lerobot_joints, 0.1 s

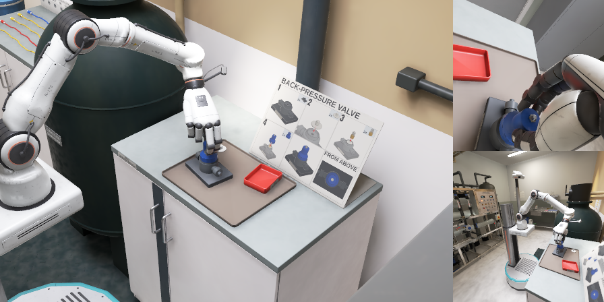R joints 9 34 88 -63 89 99, 605 -229 978, 1 -1 -100, -49 -87 0, 27, tips 23 43 176, 33 91 177, 8 92 178, -14 61 80, -31 59 72. Torso joints 565. Camera -477 -1286 2055, 60 54 -59, 68 -73 2
{"j1.pos": 9.2, "j2.pos": 34.4, "j3.pos": 88.3, "j4.pos": -62.7, "j5.pos": 89.0, "j6.pos": 99.4, "grip.pos": 20, "thumb_x.pos": 23.2, "thumb_y.pos": 42.7, "thumb_z.pos": 175.8, "index_x.pos": 33.4, "index_y.pos": 90.6, "index_z.pos": 177.5, "middle_x.pos": 8.1, "middle_y.pos": 91.9, "middle_z.pos": 177.8, "ring_x.pos": -14.1, "ring_y.pos": 61.4, "ring_z.pos": 79.6, "little_x.pos": -31.0, "little_y.pos": 59.4, "little_z.pos": 72.1, "t1.pos": 565.3}

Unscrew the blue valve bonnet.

{"j1.pos": 9.3, "j2.pos": 26.0, "j3.pos": 101.5, "j4.pos": -64.5, "j5.pos": 68.0, "j6.pos": 93.4, "grip.pos": 9, "thumb_x.pos": 24.6, "thumb_y.pos": 79.9, "thumb_z.pos": 161.8, "index_x.pos": 30.6, "index_y.pos": 72.5, "index_z.pos": 171.6, "middle_x.pos": 8.1, "middle_y.pos": 71.5, "middle_z.pos": 169.0, "ring_x.pos": -14.3, "ring_y.pos": 61.8, "ring_z.pos": 79.3, "little_x.pos": -30.4, "little_y.pos": 59.4, "little_z.pos": 72.2, "t1.pos": 565.3}
